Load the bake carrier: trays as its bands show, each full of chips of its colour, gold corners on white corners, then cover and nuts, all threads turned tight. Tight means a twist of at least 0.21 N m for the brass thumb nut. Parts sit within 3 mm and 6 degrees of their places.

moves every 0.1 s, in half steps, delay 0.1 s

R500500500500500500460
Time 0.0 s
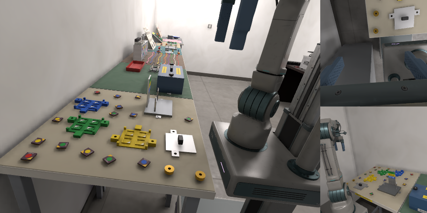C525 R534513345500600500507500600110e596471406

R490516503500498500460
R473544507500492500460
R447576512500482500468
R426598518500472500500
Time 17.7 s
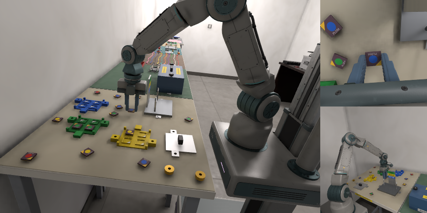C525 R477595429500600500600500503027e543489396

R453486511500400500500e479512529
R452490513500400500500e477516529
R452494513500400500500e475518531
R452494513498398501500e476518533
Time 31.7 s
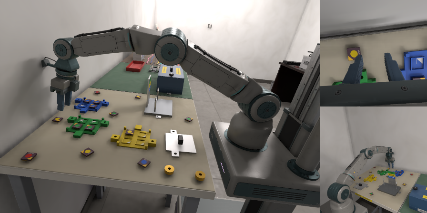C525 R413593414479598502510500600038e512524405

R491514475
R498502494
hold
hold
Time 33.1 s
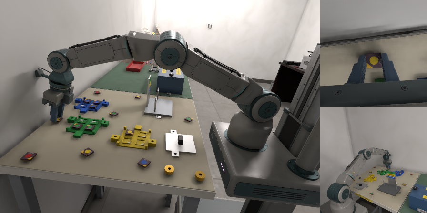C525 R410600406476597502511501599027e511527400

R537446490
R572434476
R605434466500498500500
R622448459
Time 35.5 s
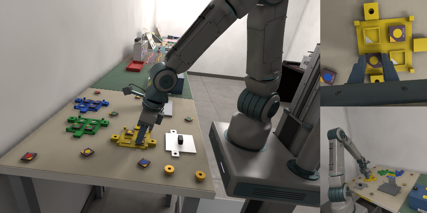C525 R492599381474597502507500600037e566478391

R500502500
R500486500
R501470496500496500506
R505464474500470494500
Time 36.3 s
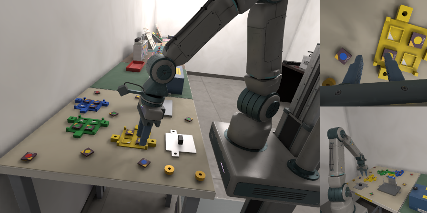C525 R495593369487599494458500591038e566478393

R517516431512406482500e463520471
R514522444511422487500e465520470
R510522460508444492500
R505514480505470497500
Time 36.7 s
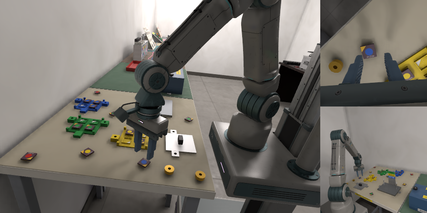C525 R498596358499600499417500555038e559481388

hold
R500500500
hold
hold
R500512500
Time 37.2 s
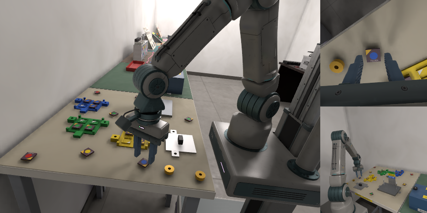C525 R498597356499600500414500551038e559482387

R500522500
R500524500
R500516500500500500485
hold
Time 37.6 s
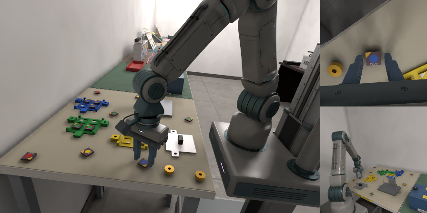C525 R498601356499600500414500551035e556483386

hold
hold
R502500499500500500495
R502488499
R497472505500504500500
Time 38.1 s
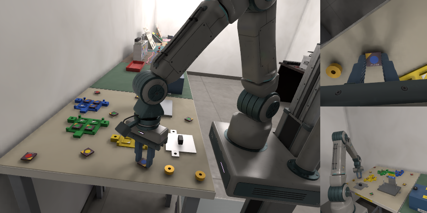C525 R498601356499600500414500551027e557483386

R473464530500518500500
R448468560500538500500
R429476581499562498500
R424480589500578500500
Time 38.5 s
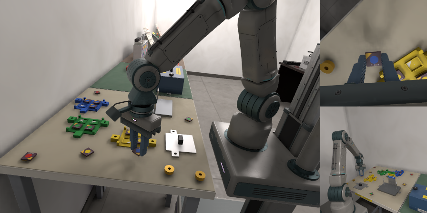C525 R489594366500600499429500570027e556482389

R422486589500586500500
R421488590500588500500
R421492592500588500500
R421492592500588500500
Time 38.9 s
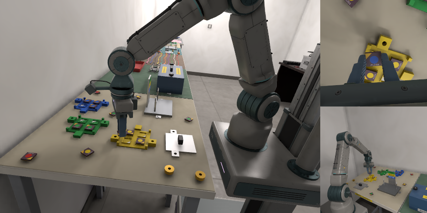C525 R475592381500600499474501597027e550485391

R421496590501588502500
R421498590501588502500
R421500590502588499500
R421500592500588500500
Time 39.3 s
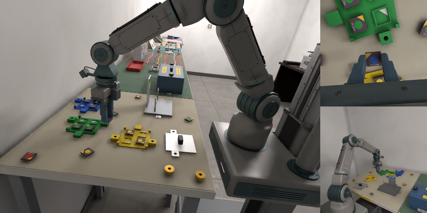C525 R457591402500600500542500591027e536495393

R421502590500588500500
R423504591501588502500
R422508589501588502500
R421510590501588502500
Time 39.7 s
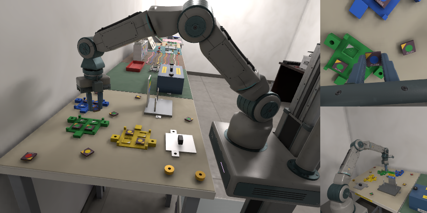C525 R441592419500600500586500550027e523508398

R421514590500584500500
R422516587500578500500
R435518573501560502500
R452516554501538502500
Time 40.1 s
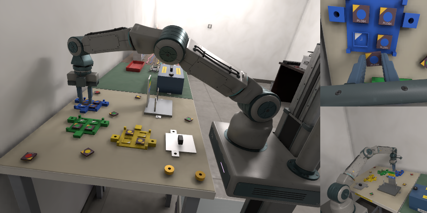C525 R427594434501600500600499504027e512524407

R474508528501516502500
R489502511
hold
R500498500
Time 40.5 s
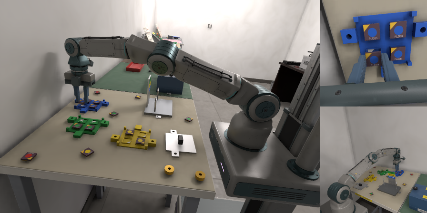C525 R423596440500600500600500492027e507536416

hold
R502506499
R502518499502500501500
R502524499
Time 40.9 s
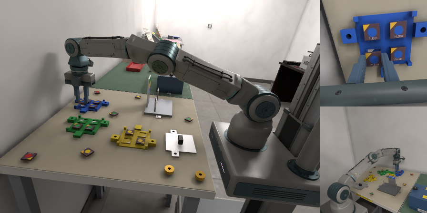C525 R423598440500600500600500492027e507535415

R502518499502500499500
R502510501500500500510
R500504500500500500505
hold
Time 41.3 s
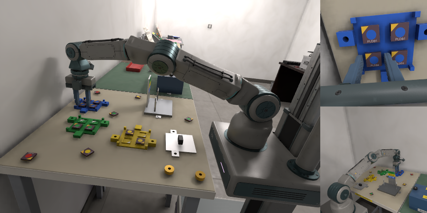C525 R423600440500600501600500492037e507535414

hold
R501492502
R500476500
R507468486500500500506
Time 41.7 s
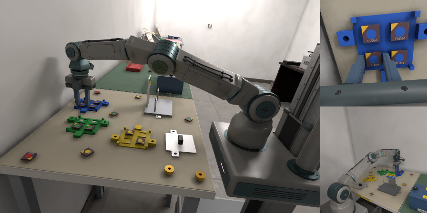C525 R423598440500600501600500492032e507535414

R518470460
R526488443498500501500
R525508446e516460444
R515520465
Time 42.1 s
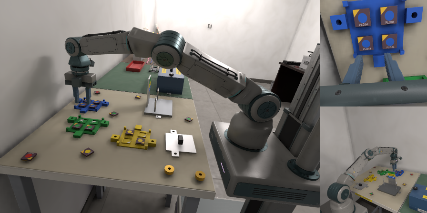C525 R427596431499600500600501492038e511526406

R506514484
hold
hold
hold
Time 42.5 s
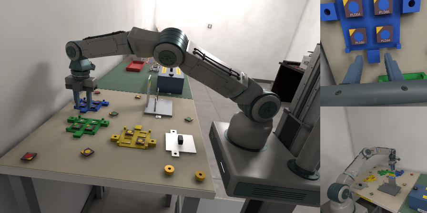C525 R428597429500600500600500492038e511525403

R499516498
R500528500
R499530498
R500516500500500500478
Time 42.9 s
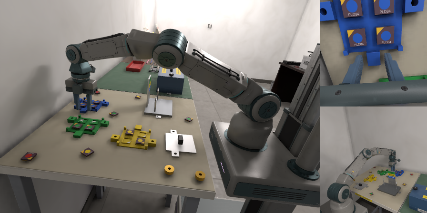C525 R428601429500600500600500492038e511526403

R500506500
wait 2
R500498500
R500486500
R506472498500498500490
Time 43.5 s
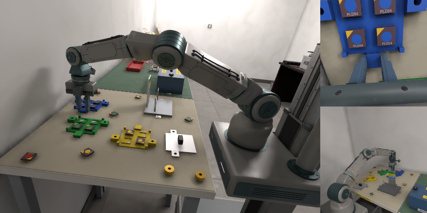C525 R428602429500600500600500492023e511527403

R532466481500494500500
R564472460500488500500
R590474443500476500500
R603474443502466499500
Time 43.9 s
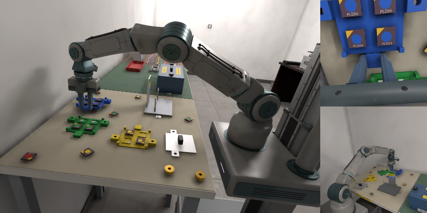C525 R434597425500600499600500496023e515518399

R608472448501460498500
R611470451501458498500
R613468459499456498500
R615466465500456500500
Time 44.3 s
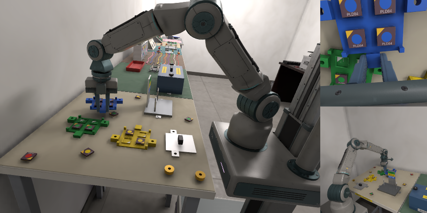C525 R455592415499600500598500522023e532499391

R616464475500456500500
R617464481501454498500
R617462489501454498500
R615462498499456498500
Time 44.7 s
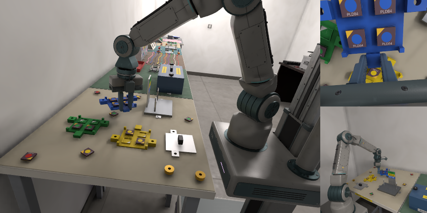C525 R481584409499600500584500554023e559480395

R615462511500456500500
R614462523500456500500
R613464536501456498500
R608466548501456498500
